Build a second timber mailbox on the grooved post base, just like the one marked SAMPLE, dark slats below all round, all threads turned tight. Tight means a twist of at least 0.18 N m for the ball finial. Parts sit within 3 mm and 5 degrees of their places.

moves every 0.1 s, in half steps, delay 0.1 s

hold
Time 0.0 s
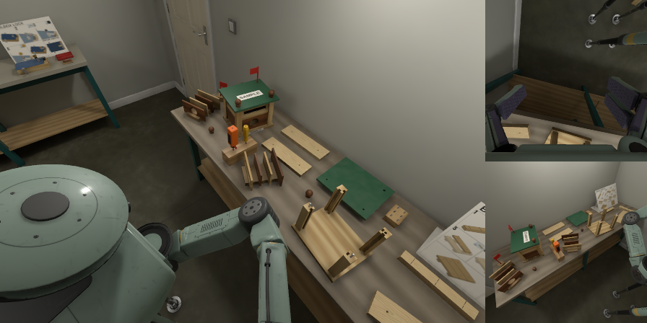C550 R510678236500600500421500562120e511648321

R500496500
R500486500e500486500
R500478500e500476500
R500482500e501480501
hold
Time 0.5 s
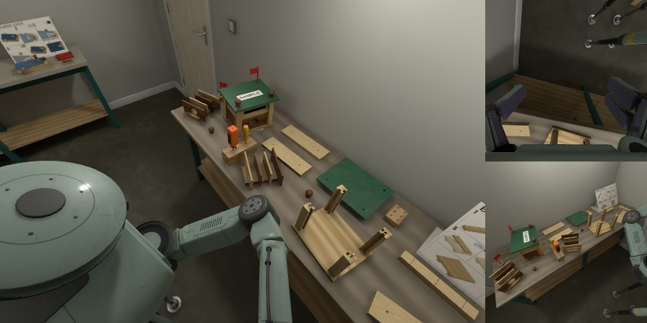C550 R510674236500600500421500562120e511644321

hold
hold
hold
hold
B501500495
B503500486
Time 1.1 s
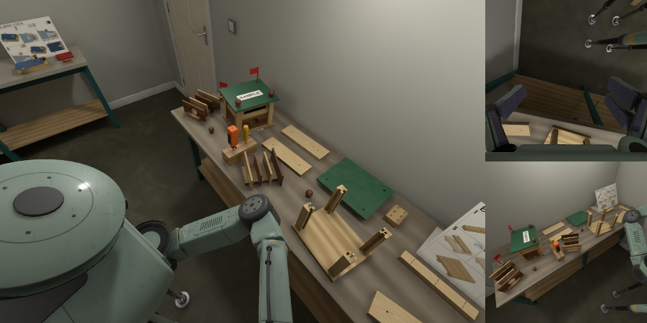C550 R510674236500600500422500562120e511644321

B506501475
B508501465
B510501455
B512501446
B514501439
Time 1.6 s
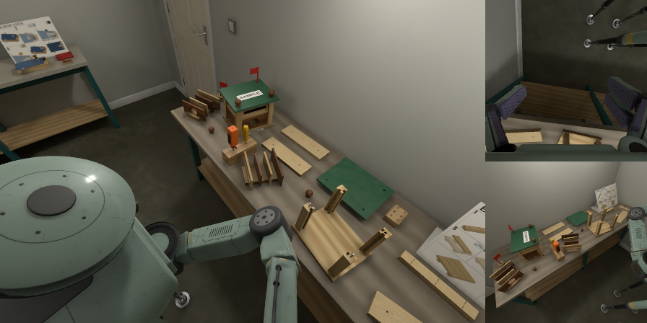C550 R508674223500600500432500573120e520644307

B516501432
B517501428
B517501426
B517501424
B517501423
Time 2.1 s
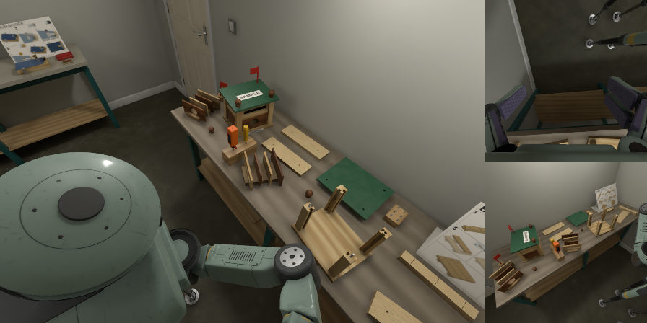C550 R498674202500600500454500589120e533644279

B516501427
B516501431
B515501435
B513501441
B511501449
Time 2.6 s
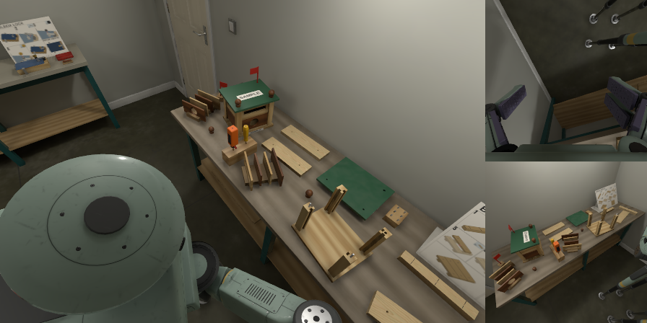C550 R483675184500600500478500598120e537644250

B509501458
B507501468
B505501479
B503500489
hold
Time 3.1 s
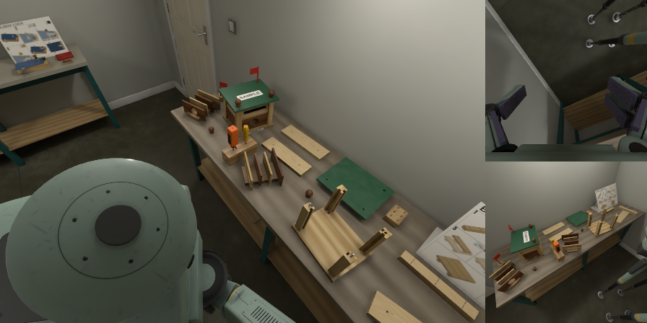C550 R476674178500600500489500599120e537644238

hold
hold
R501500504500500500460
R511504523500504500460
R521506549500510500460
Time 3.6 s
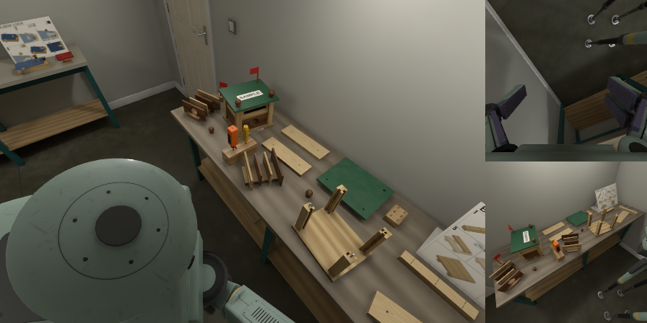C550 R477675180500600500490500600115e538645239

R535510575500514500460
R540512592500518500460
R544512599501520501460e550516588
R545514600503520500460e544506602
R544514599503518500460e538514599
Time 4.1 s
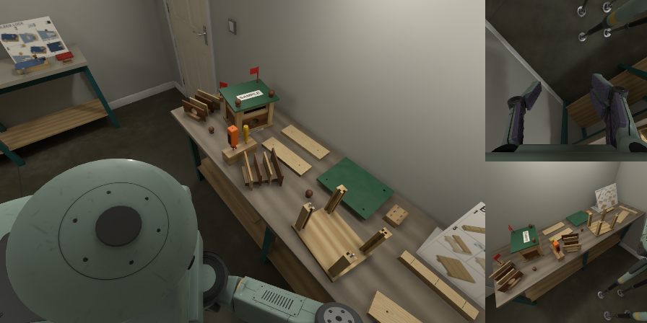C550 R488678205500600499507501600072e552650260

R544512599503518500460e530512607
R544512599503520500500e521506621
R544514602503520500500e513512628
R544514602503520500500e502512639
R544514602503520500500e485508647
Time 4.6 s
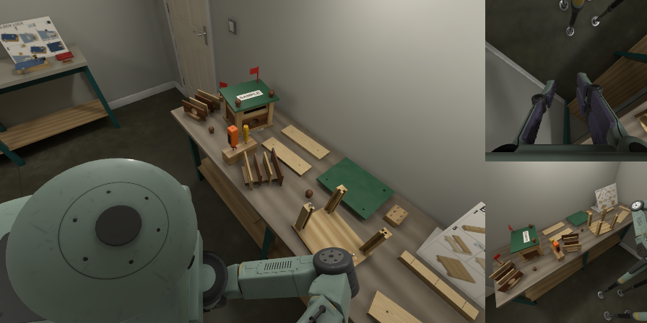C550 R500682232500600499525501597032e557654294

R544512602503520500500e470510655
R544512602503518500500e456518654
R540514600503518500500e442524648
R534514603503520500500e427530644
R524512607503520500500e411534639
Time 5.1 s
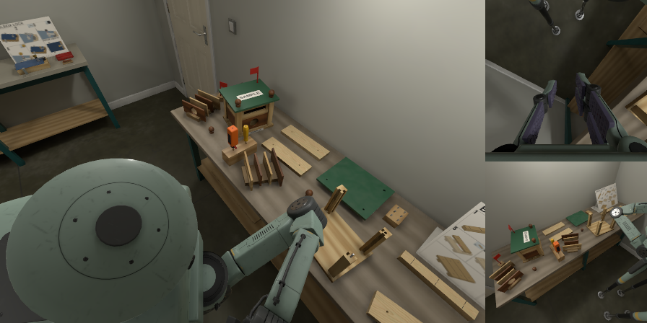C550 R511686260499600499542501591032e543661336

R515512607501520499500e399538626
R510512609501520499500e388548617
R507512609503520500500e373548607
R507512606503518500500e340528593
R507512603503518500500e311514583
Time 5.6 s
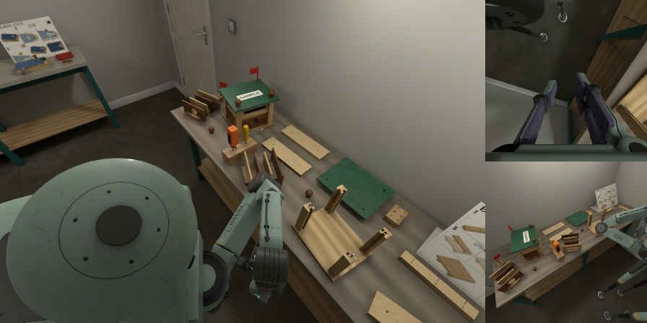C550 R514689289500600499557501582032e510673367

R506512608503520500500e296504558
R506512608503520500500e307500529
R507512609503518500500e324504509
R508512611500518500500e349504492
R505512610501520499500e373504482
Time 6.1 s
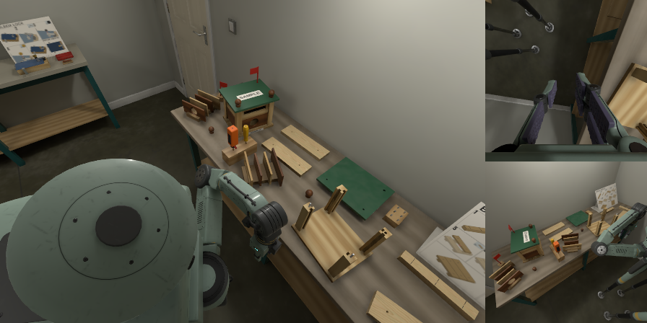C550 R516693318499600499571501570032e460676375

R507512609501520499500e400502479
R508512608501520499500e416492475
R508514611501518499500e427482473
R507514612504518499500e437470471
R508512608504520499500e453460473
